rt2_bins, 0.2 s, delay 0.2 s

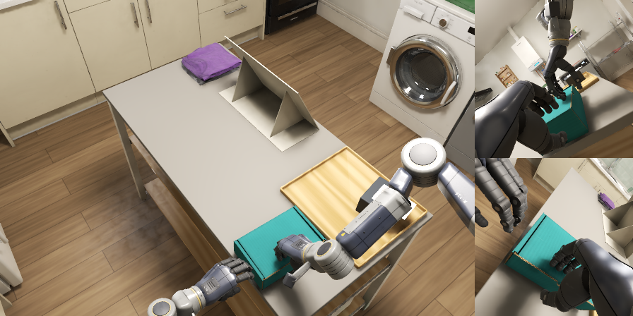R 476 31 84, 0 0 -100, 100 -4 0, 42, tips 15 19 125, 21 75 125, 4 76 125, -12 76 122, -27 78 109. L 507 164 88, 0 -67 -74, 0 74 -67, 41, tips 15 -19 124, 21 -75 126, 4 -75 125, -13 -76 122, -28 -77 109. Base. Camera 162 429 1111, 53 -38 -76, -59 -81 0

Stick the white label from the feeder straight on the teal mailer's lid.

0 129 97 142 129 123 135 189 129 133 126 128 125 127 128 127 127 128 124 128 128 125 128 125 143 141 139 135 160 220 128 128 128 128 129 129 128 130 128 128 130 128 128 131 128 128 128 128
